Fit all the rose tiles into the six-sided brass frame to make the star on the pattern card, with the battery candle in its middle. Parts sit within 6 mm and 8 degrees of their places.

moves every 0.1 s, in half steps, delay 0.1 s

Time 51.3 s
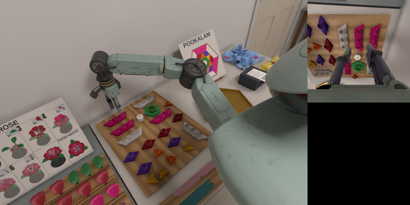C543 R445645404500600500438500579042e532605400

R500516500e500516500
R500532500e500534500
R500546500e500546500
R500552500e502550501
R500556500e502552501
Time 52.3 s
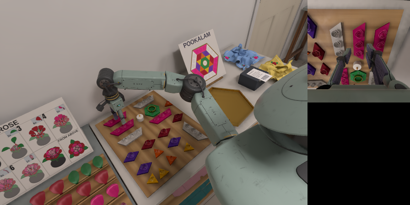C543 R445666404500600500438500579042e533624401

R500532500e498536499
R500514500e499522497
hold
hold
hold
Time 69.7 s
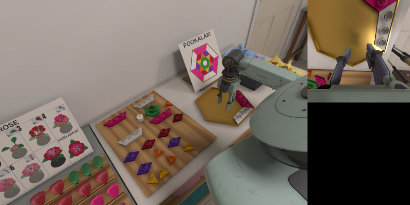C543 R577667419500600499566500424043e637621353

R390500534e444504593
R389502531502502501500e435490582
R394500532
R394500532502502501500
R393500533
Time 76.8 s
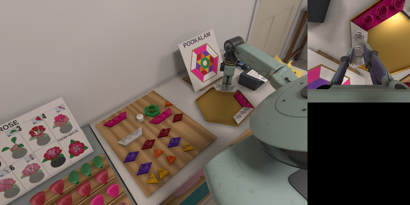C543 R591672459500600500468500405027e624624375

hold
hold
R500504500
R498508499
R498512499
R500512500
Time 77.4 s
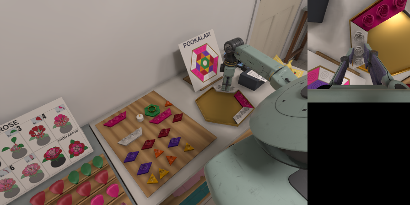C543 R591673458500600500468500405027e624625375

R502514501
R500516500
R500514500
R502510501
R502506501
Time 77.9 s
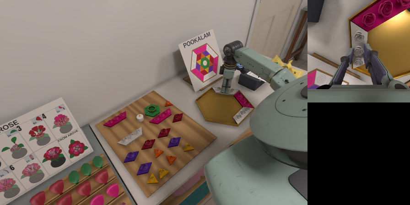C543 R591677458500600500468500405027e625627375

R502504501499500502510
R500502500500500500509
hold
hold
hold
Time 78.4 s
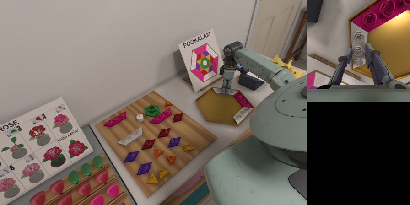C543 R591678459500600500468500405036e625627375

hold
R500482500
R497462498500498500500
R481452492500494500500
R464456485500488500506
R439470476500478500500
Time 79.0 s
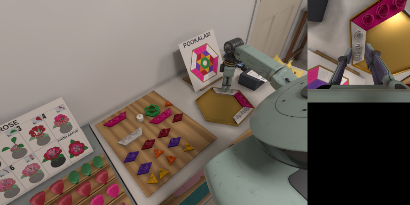C543 R590672458500600501469500405037e624624375

R417480465500472500500
R400492459497470501500
R394496457497470501500
R389500454499468502500
R392500456500468500500e474498524
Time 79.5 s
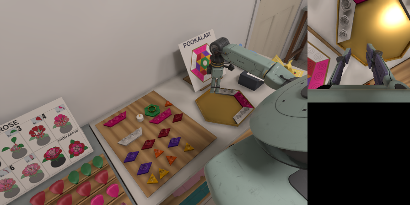C543 R571667450500600500490500401043e620620377

R392500456500470500500e468500529
R391500455499470502500
R391500455499470502500
R392500456499470502500
R388500455500468500500e444502539
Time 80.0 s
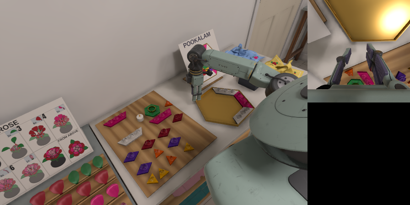C543 R540667437500600500520500402043e612619384

R392500456500468500500e442524550
R392500456499470502500e437526549
R394500457499470502500e431512540
R402500460500470500500e428502531
R411500464500470500500
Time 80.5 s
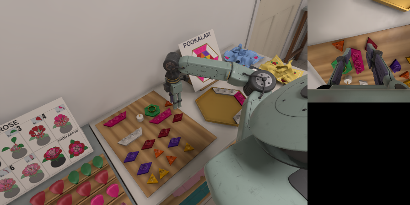C543 R512667426500600500546500411043e595622395

R430500472499476502500
R453502480501484503500
R478512490
R492524497
R500522500
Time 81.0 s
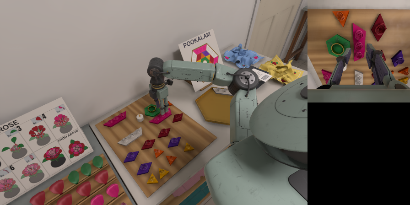C543 R496668419500600500562500421043e583622399

R502512501
hold
hold
hold
R501518498
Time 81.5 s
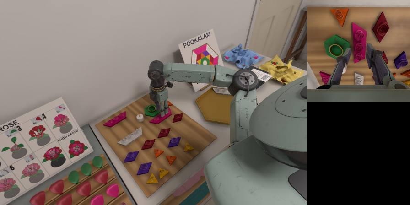C543 R496671419500600500561500421043e583623400

R501534498
R500536500
R502524501500500500460
R500514500500500500460
R500508500500500500460
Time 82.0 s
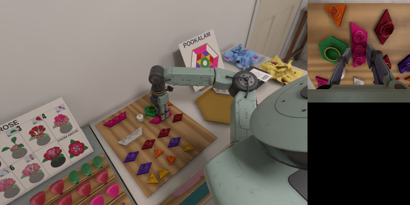C543 R496677419500600500561500421040e584626401

R500502500500500500463
hold
hold
hold
hold
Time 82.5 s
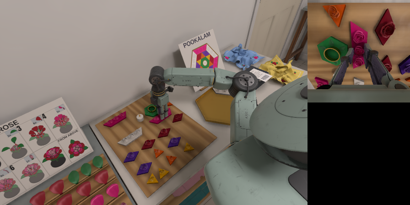C543 R496678419500600500561500421028e584626401

hold
R500490500
R500478500
R500462500
R502452501
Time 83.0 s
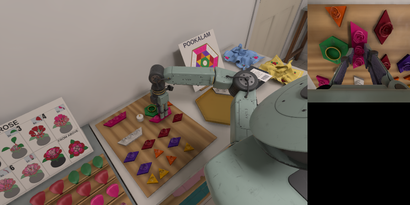C543 R496676419500600500561500421027e584625400

R516454508
R535464516498498499500
R559474530e539502488
R578484538500498500500e553510485
R592494546e566514482
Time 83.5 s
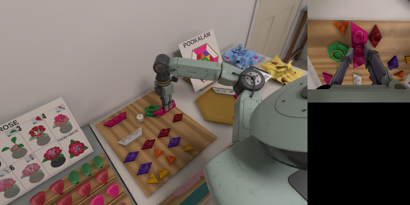C543 R505665423500600500562500422027e588622398

R599498550501498498500e566514477
R602500552
R603500551501498498500
R602500550500498500500
R602500550
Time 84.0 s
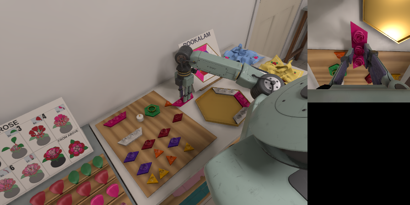C543 R531665436500600500564500423027e604625392

R601500551499498497500
R601500551501498498500
R594504547500498500500
R583508542500498500500
R564516531501498498500
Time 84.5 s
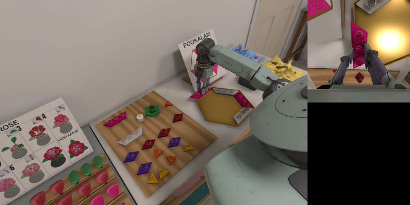C543 R556665449499600499565500424027e615629386

R543522522e515520496
R521526512e510520500
R507528504e505502496
R500522500e503488492
R498510499e504486491
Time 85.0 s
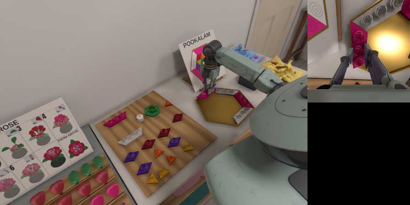C543 R564672453500600500566500424027e618632385

R500504500e501490496
R500502500
hold
hold
R500502500
R500508500
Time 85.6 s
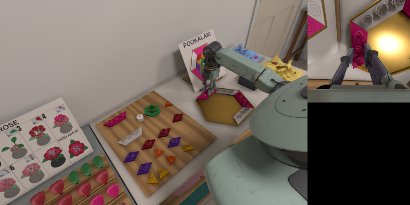C543 R564672453500600500565500424027e619630384

R500512500
R498512499
R498514499
R500518500
R502514501
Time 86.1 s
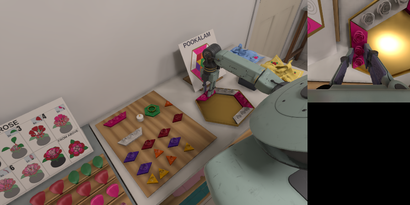C543 R564676453500600500565500424027e619631384

R501510503
R501506503
R499504502500498500510
R500502500500500500508
hold
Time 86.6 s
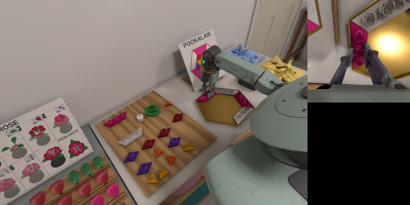C543 R564678453500600500566500425028e619632384

hold
hold
hold
hold
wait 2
R500480500
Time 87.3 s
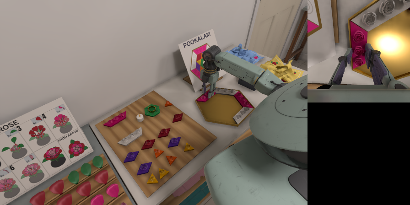C543 R564678453500600500566500424036e619632384

R497462501
R482452495
R461458490500500500506
R436468483
R415480479
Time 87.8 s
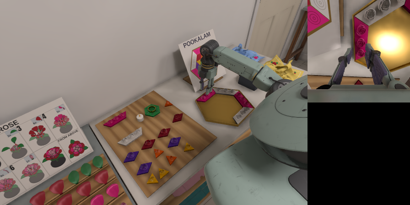C543 R559669452500600500565500424038e617628384

R399490475
R391496472500502500500
R389500471
R388500472
R390500474
